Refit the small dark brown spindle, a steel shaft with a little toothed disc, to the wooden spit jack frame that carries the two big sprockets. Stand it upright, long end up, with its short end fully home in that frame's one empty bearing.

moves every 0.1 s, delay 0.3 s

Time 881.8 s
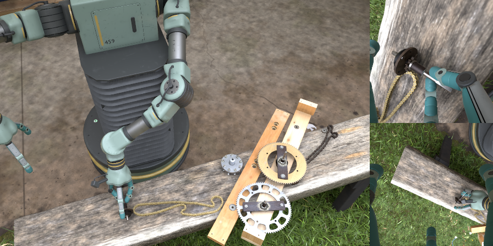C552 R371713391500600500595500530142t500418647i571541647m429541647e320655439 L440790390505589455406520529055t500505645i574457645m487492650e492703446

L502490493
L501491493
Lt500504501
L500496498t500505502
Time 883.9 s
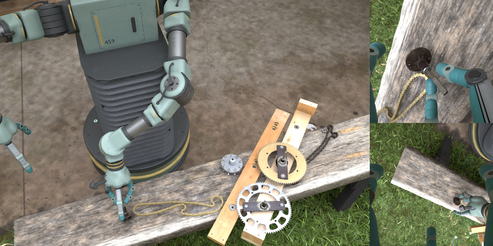C552 R371713391500600500595500530142t500418647i571541647m429541647e320655439 L441785386505589455406520529058t500517647i566461646m485491646e492700445

Li497502500
Li497502500
L500500501500498500500i497502500
L501502502500495500500i497502500
L501506501500491500500i497502500
L502510500500489501500i497502500
L503512498500490501500i497501500
L505511494500493501500i498501500
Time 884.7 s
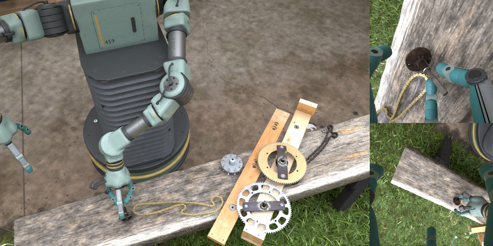C552 R371713391500600500595500530142t500418647i571541647m429541647e320655439 L441785386506589455405520526053t500517647i560466647m485491646e491701446

L504508493
L503504493
L502502496
hold
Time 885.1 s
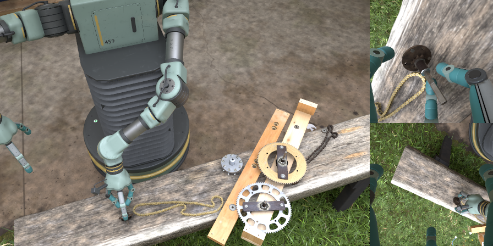C552 R371713391500600500595500530142t500418647i571541647m429541647e320655439 L442790384510589456403519516051t500517647i557467646m485491646e487705447

hold
hold
Lt500495500i498501500m503502500
hold
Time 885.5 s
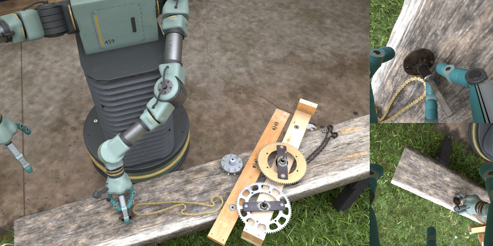C552 R371713391500600500595500530142t500418647i571541647m429541647e320655439 L443791383510589456403519515051t500517647i557467646m485491646e487705447

hold
Lt500498500m503502500
hold
Lm502501500
hold
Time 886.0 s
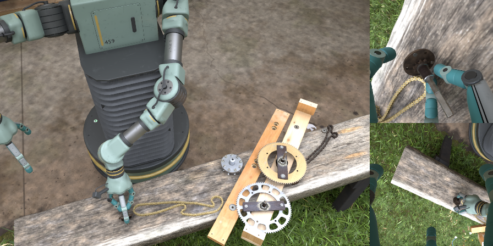C552 R371713391500600500595500530142t500418647i571541647m429541647e320655439 L443791383510589456403519515044t500512647i555468646m488493646e487706447

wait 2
L501496499
L501493498
L501491497
L501491497
L502491496
L502491496
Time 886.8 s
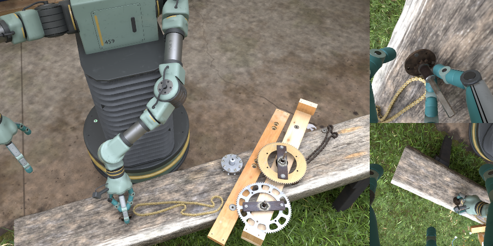C552 R371713391500600500595500530142t500418647i571541647m429541647e320655439 L443790382510589456403519515043t500512647i555468646m490494646e487705447

L503491495
L503491495m501500500
L503492495t500499499m502501500
L502493496
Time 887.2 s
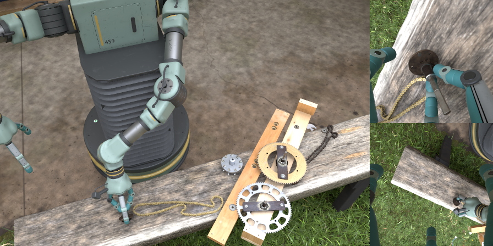C552 R371713391500600500595500530142t500418647i571541647m429541647e320655439 L443788381510589456403519515043t500512647i555468646m489494647e487704446

L501495497m503501499
L501496499t500499500m503501499
L501497500
Lt500499501m502501499
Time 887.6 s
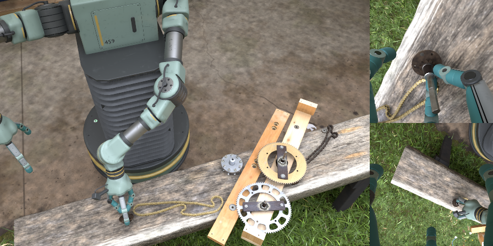C552 R371713391500600500595500530142t500418647i571541647m429541647e320655439 L444786379510589456403519515042t500512646i555468646m490494647e487702446

Lm501501499
Lt500500501m499500499
Lm497499499
Lt500501499m496499500
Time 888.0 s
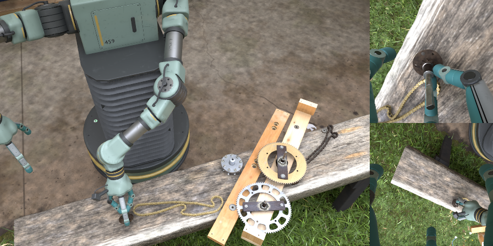C552 R371713391500600500595500530142t500418647i571541647m429541647e320655439 L444785378510589456403519515041t500512647i555468646m491494647e487702446

Li493504501m498499501
Lt500502498m501500501
Lt500500499m504501500
Lt500499500i495503501m504500500
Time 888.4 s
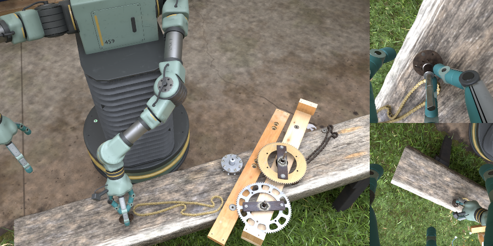C552 R371713391500600500595500530142t500418647i571541647m429541647e320655439 L444785378510589456403519515043t500512648i555468646m489494646e487702446

Li495503501m505500500
Lt500497500i495503501
Lt500496500i495503501m503501499
Lt500495500i495503501m501501499
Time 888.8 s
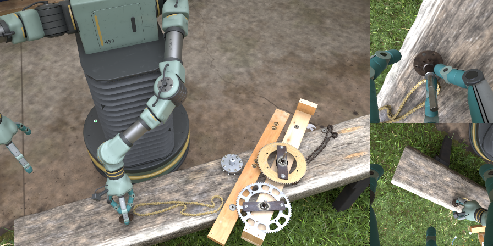C552 R371713391500600500595500530142t500418647i571541647m429541647e320655439 L444785378510589456403519515038t500513646i549472647m490494647e487702446

Li495503501m497501500
Lt500499500i495503501m495502500
Lt500503500i495503501m495502500
Lt500502498i494503500m498500499
